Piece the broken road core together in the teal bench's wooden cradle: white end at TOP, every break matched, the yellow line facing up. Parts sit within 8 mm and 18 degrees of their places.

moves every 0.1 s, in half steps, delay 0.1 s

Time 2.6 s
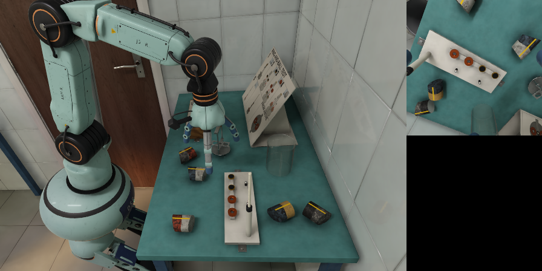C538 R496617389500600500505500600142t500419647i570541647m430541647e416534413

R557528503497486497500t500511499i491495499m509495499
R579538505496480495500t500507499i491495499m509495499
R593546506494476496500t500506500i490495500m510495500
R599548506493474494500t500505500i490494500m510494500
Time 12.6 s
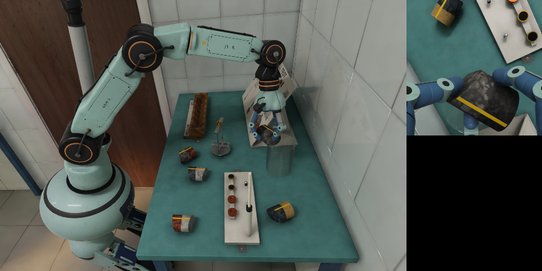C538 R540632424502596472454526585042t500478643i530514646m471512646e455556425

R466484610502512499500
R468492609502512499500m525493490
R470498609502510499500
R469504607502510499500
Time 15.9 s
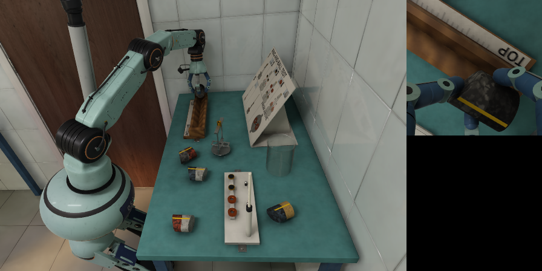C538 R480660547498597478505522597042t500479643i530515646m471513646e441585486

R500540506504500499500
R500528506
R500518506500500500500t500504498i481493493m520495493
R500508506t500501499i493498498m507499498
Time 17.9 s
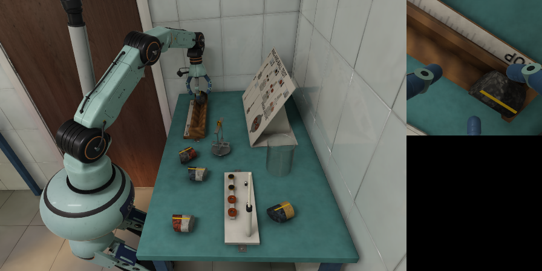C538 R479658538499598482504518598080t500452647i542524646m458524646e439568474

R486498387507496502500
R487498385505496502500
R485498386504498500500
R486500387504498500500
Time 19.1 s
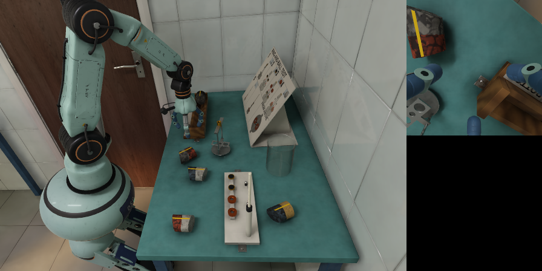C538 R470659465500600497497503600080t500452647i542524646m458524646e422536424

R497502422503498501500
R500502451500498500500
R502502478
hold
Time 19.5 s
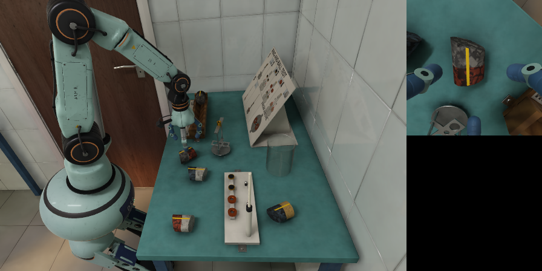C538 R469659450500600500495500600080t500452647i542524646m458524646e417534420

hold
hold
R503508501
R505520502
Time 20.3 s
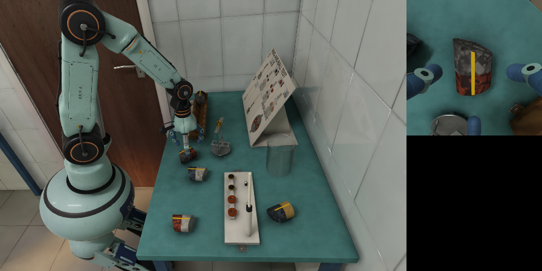C538 R471668451500600500495500600080t500452647i542524646m458524646e426538424

R500534500500500500500t500512500i489494500m511494500
R499522498t500512500
Rt500512500i490494500m510494500
R500502500t500509500i490494500m510494500
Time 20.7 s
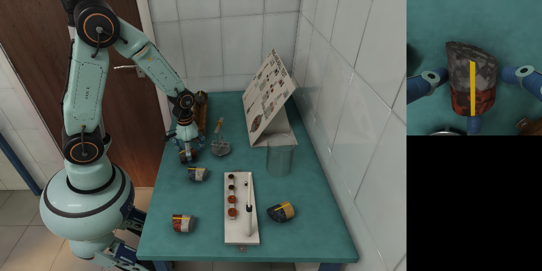C538 R471675451499600500495500600059t500463647i533519646m467519646e430540426

Rt500499500i494496501m510494501
Rt500504498i496497499m503499499
Rt500512496i488492495m508495496
Rt500520494i481488491m515492492
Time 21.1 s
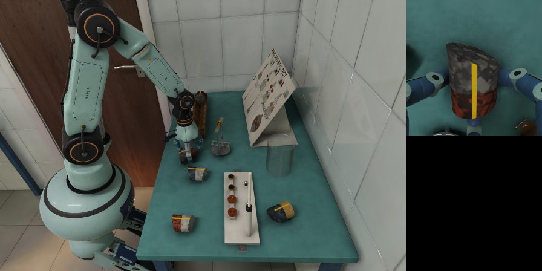C538 R471675451500600500495500600050t500463647i530518648m476514647e430540426

R500498500t500520493i480486490m515491492
R500488500t500520493i480481490m512493494
R500478504500502500500i481480490m511494495
R496464517500512500500m510494496
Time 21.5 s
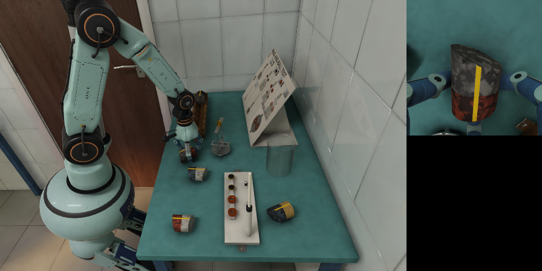C538 R471673451500600500495500600042t500467646i526520646m482510643e429539425

R492452533500526500500i482479490
R490448558500546500500
R491452576501562502500
R495456590501570502500
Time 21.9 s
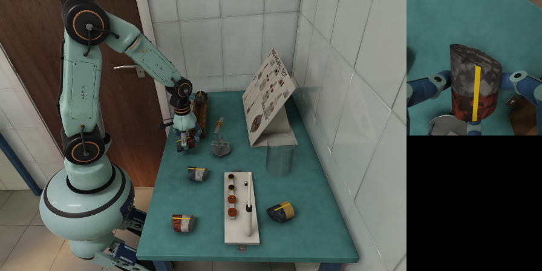C538 R469664460500600500521500598042t500467646i527520646m482510643e423537425

R501460596500574500500i482478490m510495495
R506468598500578500500
R512476601503578501500
R516486601503578501500i482477490m509495496
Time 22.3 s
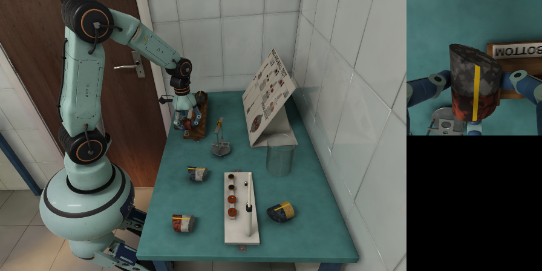C538 R470656478500600499565501576042t500467646i528519646m483511643e425538430

R518494600501578502500
R519500602500578500500
R521504602502578499500
R520504600502576499500
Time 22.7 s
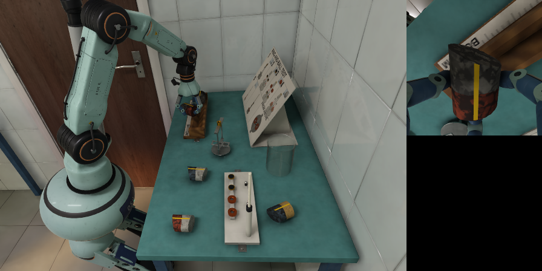C538 R474655503499600499598501520042t500467646i529518647m484511643e433546447

R517504599502576499500
R516506595502574499500i481477489m507495497
R516506584502566499500
R512502564502550499500
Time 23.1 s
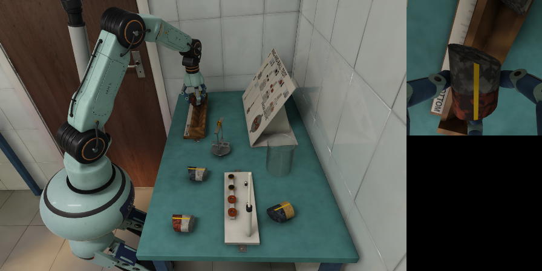C538 R478656524499600499593500464042t500467646i529518647m484511643e438556461

R507502540502532499500
R503500518502516499500
Rm506495497
hold
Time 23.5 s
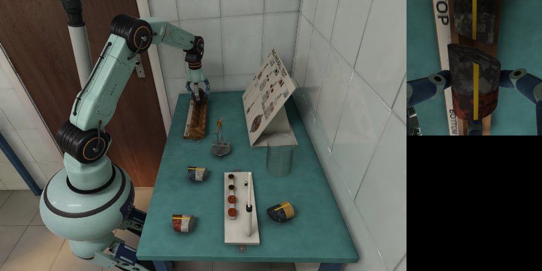C538 R479656532499600499584500445042t500467646i529518647m484511643e439559464

hold
R500506500
R498516501i481476488m505496497
R496530501
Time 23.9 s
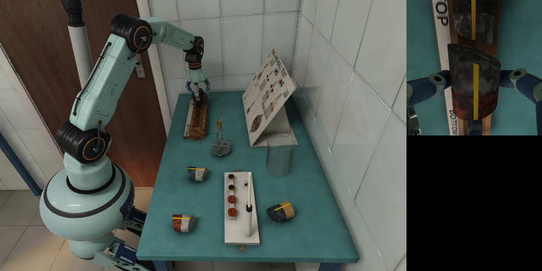C538 R479657532499600500584500446042t500467646i529518647m484511643e439559464

R497540503
R498542505m504496498
R500538504
R500524506
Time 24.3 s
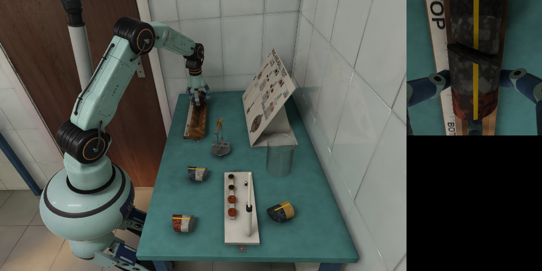C538 R479666533499600499584500446042t500467646i529518647m484511643e441563468

R498516507t500515495i483485492m503497498
R498508507t500505499i495494499m501499500
R500504504t500499500i502500501m500501500
Rt500497500i504501501m498501500
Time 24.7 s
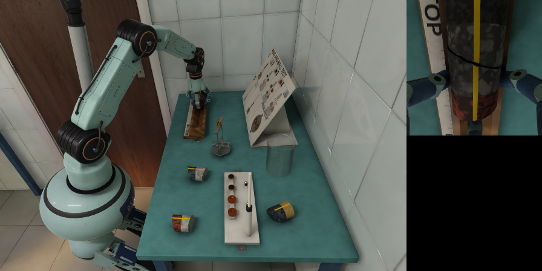C538 R479669534500600500584500446043t500467646i528519646m483511643e441564469

Rt500495500i506502501m496502500
Rt500484500i516507500m478512502
Rt500483499i519507500m475513502
Rt500491500i520507500m481510502
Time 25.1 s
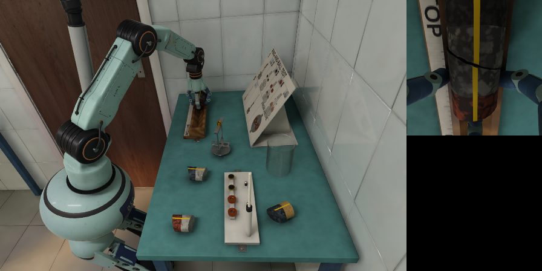C538 R479669534500600500584500446062t500456647i534521646m472517645e441564469

Rt500499500i515506500m492504501
Rt500503500i499500500
R500488500t500502500i494498500
R499476498i492497500
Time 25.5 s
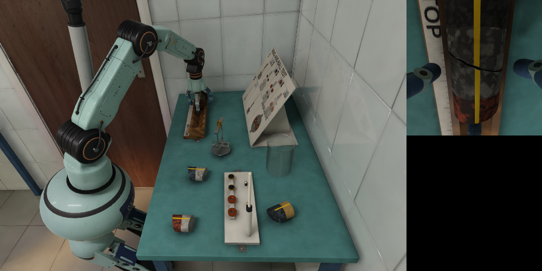C538 R479670534499600500584500446087t500451647i550527646m458524646e441564469

R498460490500498500500
R497452475498494501500
R494460446500488500500
R489478418500484500500
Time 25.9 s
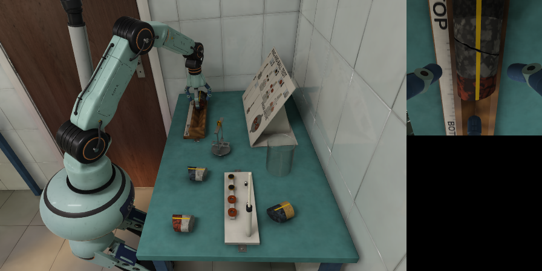C538 R478661530499600500586500449081t500452647i542525646m459524647e438557462

R485488401500480500500
R484494393498478501500
R483498391498478501500
R485498390498476501500
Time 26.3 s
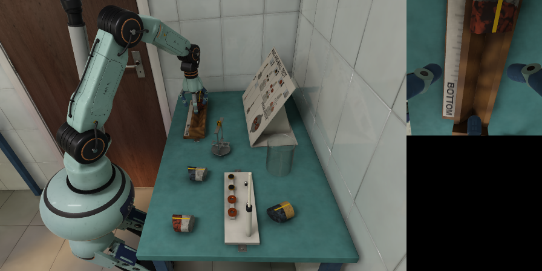C538 R475658508500600500593500462080t500452647i542525646m459524647e434546447

R486498387498476501500
R488500387498476501500
R488500387498474501500
R490500386498472501500
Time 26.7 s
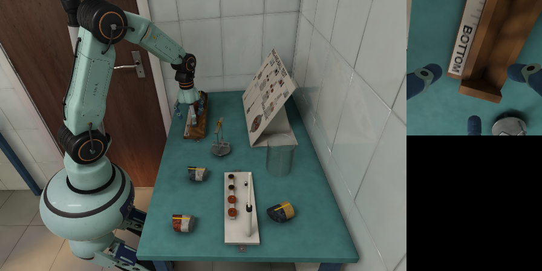C538 R472658487500600500597500478080t500452647i542525646m459524647e429541436

R493500389498472501500
R497500387498472501500
R498500385498470501500
R500500384498470501500
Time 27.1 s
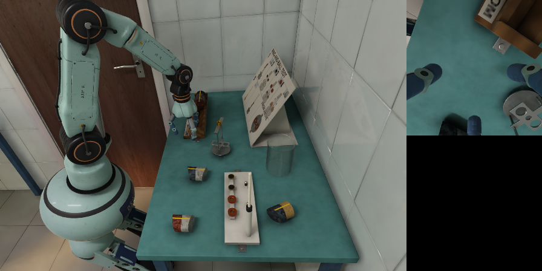C538 R470658459499600501600500502080t500452647i542525646m459524647e419535421

R500500386498470501500
R503502387497468499500
R504502385497466499500
R504500385496466501500
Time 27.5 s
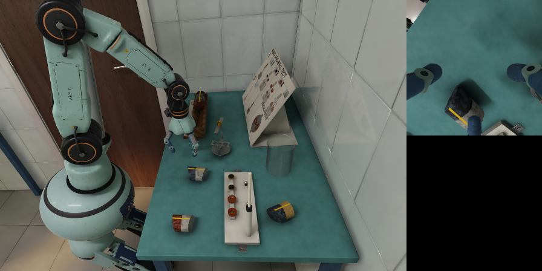C538 R470659437500600501597500522080t500452647i542525646m459524647e413533417

R504500385496466501500
R505500386497466499500
R504500385497466499500
R503502383496466501500
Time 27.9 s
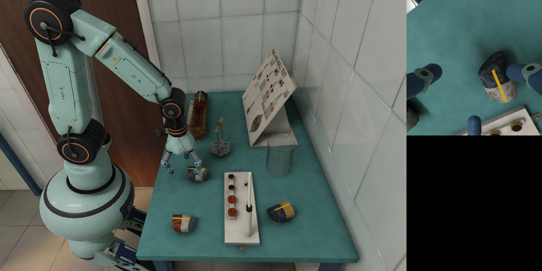C538 R470659410500600501587500549080t500452647i542525646m459524647e412533415

R504502385496464501500
R505500386497464499500
R503500387497466499500
R504502395496468501500
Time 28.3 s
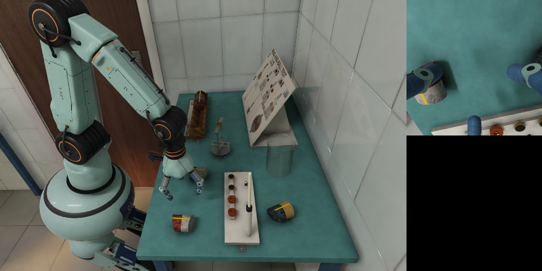C538 R471659388500600501573500568080t500452647i542525646m459524647e416534413

R505502419496474501500
R504500449498484501500
R502500473
R501500491497498499500
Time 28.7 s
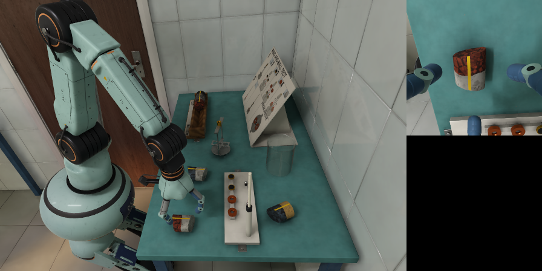C538 R471659371499600501559500581080t500452647i542525646m459524647e421536407

hold
hold
R504510500
R509520501
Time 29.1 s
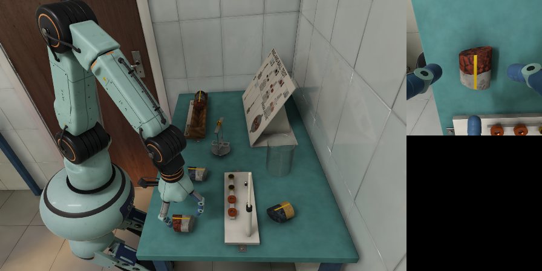C538 R471659370500600500558500581080t500452647i542525646m459524647e421536407

R511536500
R513548501
R511552500
R506546500t500506500i495497500m505497500
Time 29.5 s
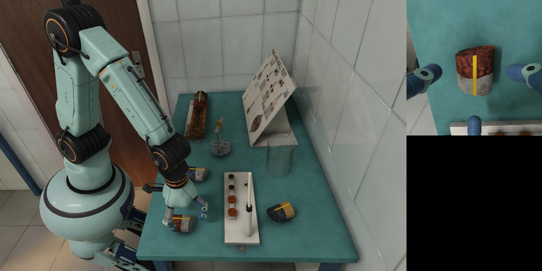C538 R474668370499600500558501581080t500452647i542525646m459524647e429540403

R500534500t500512500i490494500m510494500
R500520500500500500500t500512500i490494500m510494500
R500510500t500512500i490494500m510494500
R500504500t500512500i490494500m510494500
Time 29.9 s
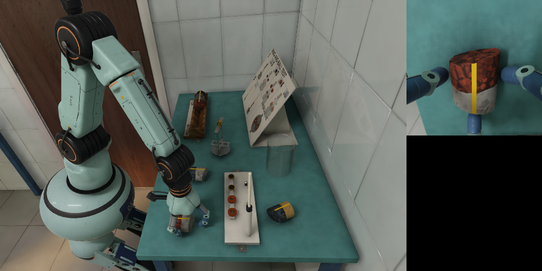C538 R474674370499600500558501581060t500463647i533519646m467519647e433542400

Rt500499500i493496500m510494500
Rt500506498i493495498m506496498
Rt500513495i485489493m511493494
Rt500520493i479486490m515491491
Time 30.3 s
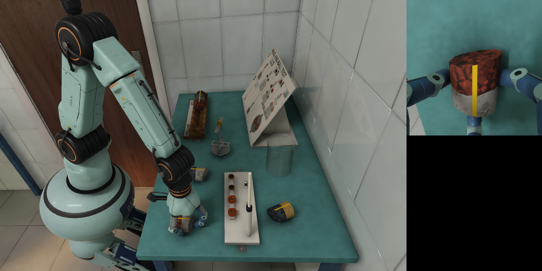C538 R474675370499600500558501581049t500464647i530518647m476514646e433542401

R500498500i481486491m513493493
R500488500t500520493i481482491m511494495
R500478504i482481491m510495496
R499464520500506500500i482480491
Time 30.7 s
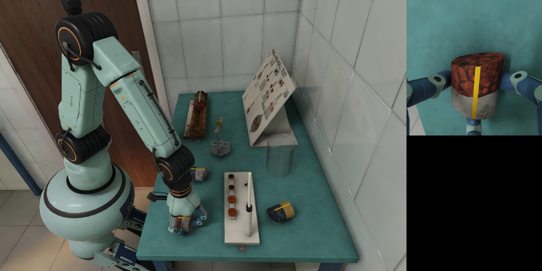C538 R474674370499600500558501581042t500467646i527520646m483510642e433542401

R499454541500514500500
R499456567500522500500
R498464589501528502500
R497468602501532502500i482479490
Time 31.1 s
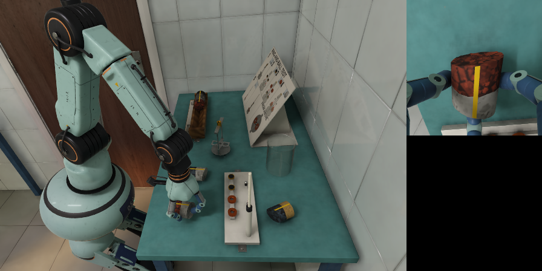C538 R474666378500600499566501575041t500467646i528520646m483510642e425537407

R496470605502534499500
R496472605502534499500
R496476605502534499500
R498478608503534501500i482478490m508495496
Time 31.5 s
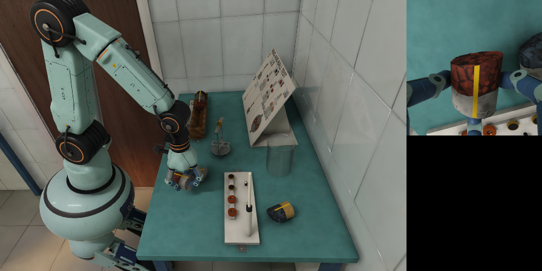C538 R473659401499600499583501556041t500467646i528519646m484510642e415534414

R496480611503534501500
R496484609503534501500
R498490608502534499500
R498492610502534499500
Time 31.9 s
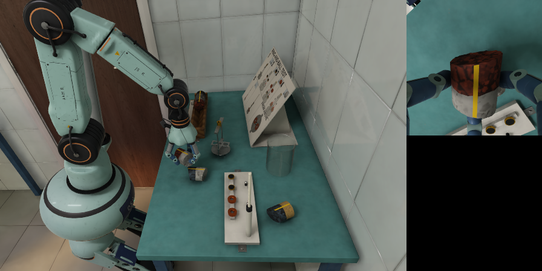C538 R472655424499600498594501534041t500467646i529519646m484510642e410533416

R499496612504532500500i482477490m507495497
R501498611504532500500
R501500611503532501500
R503500611503532501500
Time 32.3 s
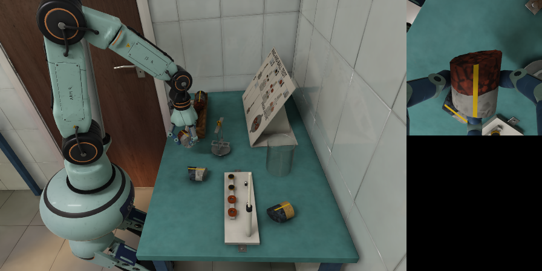C538 R472654448499600499600501509041t500467646i529518646m484510642e415534418

R505502612502532499500
R507504611502532499500
R508504608503530501500i481477489m505496497
R512502611504530500500
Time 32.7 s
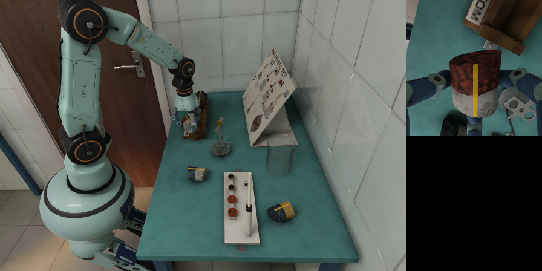C538 R473655474499600498598500482041t500467646i530518647m484510642e426538430

R513504611502528499500
R515504610502528499500
R515504610503528501500
R516504606503526501500
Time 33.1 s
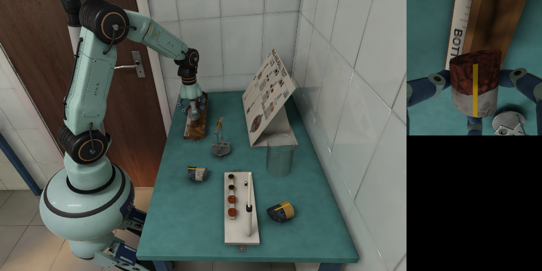C538 R476655498499600499592500461041t500467646i530518647m484510642e433545444

R516504595502524499500m504496498
R512504568502518499500
R507504545502512499500
R502502523
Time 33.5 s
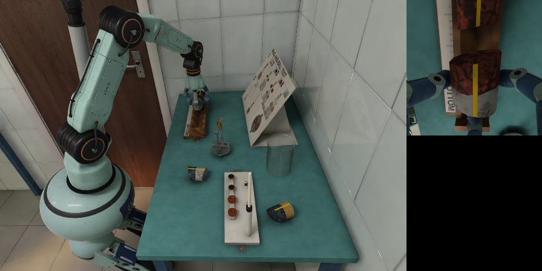C538 R479656515499600499586501448042t500467646i530518647m484510643e437551453

R500500506502502499500
hold
R502498499502500499500
hold
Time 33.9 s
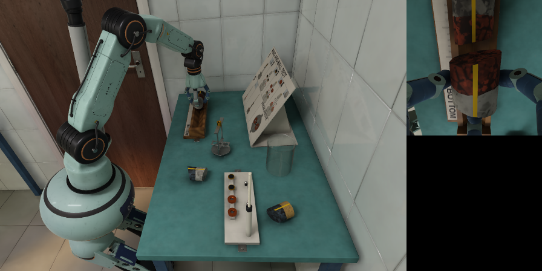C538 R479656518499600500584501446042t500467646i530518647m484510643e437552455

R497506499m503496498
R495516498
R496528500
R496538501
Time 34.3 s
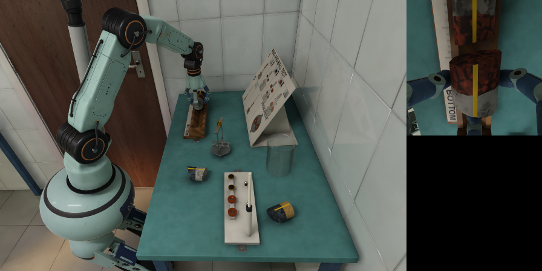C538 R478659518499600500584501446042t500467646i530518647m484509643e438553456

R497542503
R500536504
R500526506
R498516507499500498500t500515495i483486492m502498499
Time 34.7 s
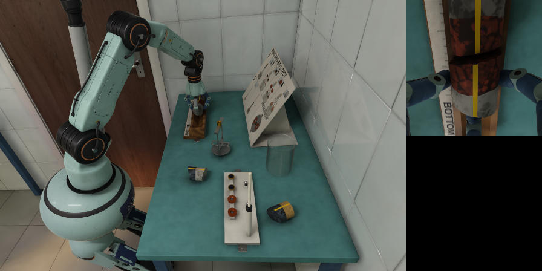C538 R478668518499600500584501446042t500467646i530518647m484509643e440556459

R500508506t500505499i495494498m501499500
R500504504500500500500t500499500i501500500m499500500
Rt500496500i504500500m498501500
Rt500494500i505501500m496502500
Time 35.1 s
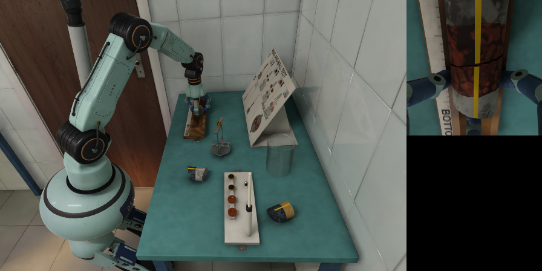C538 R478669519500600500584500446043t500466646i530520646m483510643e440557460

Rt500483500i515506500m478513502
Rt500487500i517506500m477514503
Rt500493500i518507500m482511503
Ri510504500
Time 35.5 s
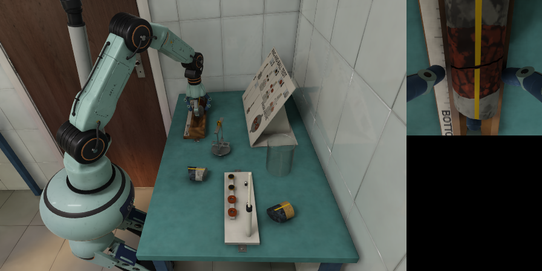C538 R478669520500600500584500446071t500452647i539523646m467518645e440557460

R500498500i499499500
R500486500i494497500m499501500
R499474498m499501500
R496460489500506500500
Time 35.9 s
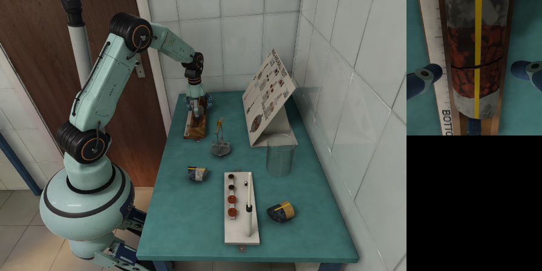C538 R478667520500600500584500446081t500452647i544525646m459523647e439556459

R492452473500514500500
R482460449500530500500
R472476423500544500500
R465486406498552501500
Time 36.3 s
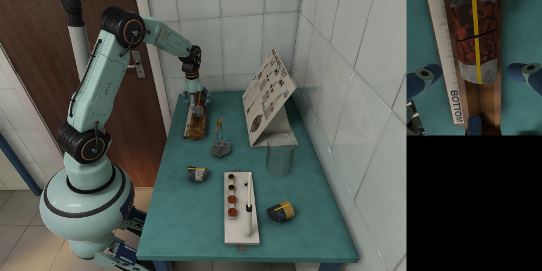C538 R476659513500600500577500436080t500452647i542524646m459524647e436550452

R463492396498556501500
R465494394498558501500
R468494392498556501500
R474494390498556501500
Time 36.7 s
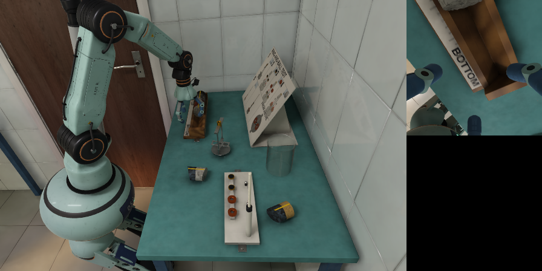C538 R467657489500600500540500408080t500452647i542524646m459524647e425539433

R482496389498556501500
R493498389498554501500
R503500387498554501500
R512502388498552501500
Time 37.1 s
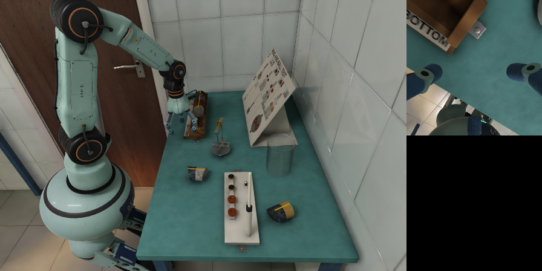C538 R464656468500600500504500400080t500452647i542524646m459524647e418535423

R521504389498550501500
R530506391497548499500
R537508393496548500500
R540510398496546501500
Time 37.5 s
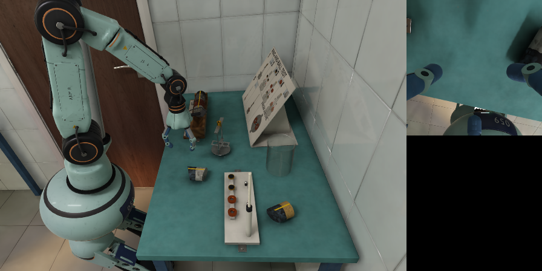C538 R468657444500600501466501406080t500452647i542524646m459524647e413533417

R537510408497542499500
R528508429497532499500
R518506454497520499500
R511504479497510499500
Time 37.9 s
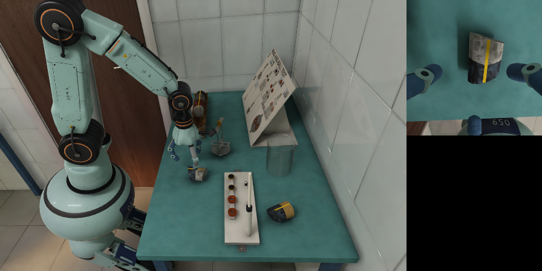C538 R475659423499600501438500422080t500452647i542524646m459524647e416534416

hold
hold
R500502500
R498508501
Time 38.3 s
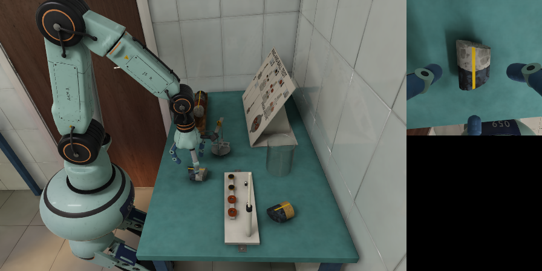C538 R476660422500600500435500424080t500452647i542524646m459524647e417534416

R494518502
R490534502
R490546502
R494550502
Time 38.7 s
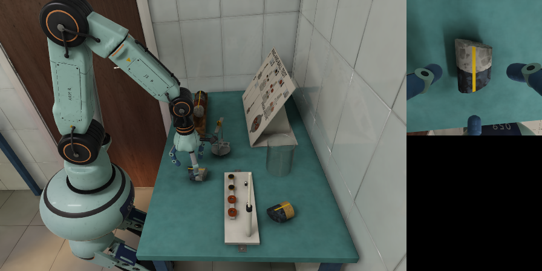C538 R475664422500600500436499423080t500452647i542524646m459524647e419535416

R498544501t500506500i495497500m505497500
R498532501t500512500i489494500m510494500
R498522501t500512500m510494500
R500510500t500512500i490494500m510494500
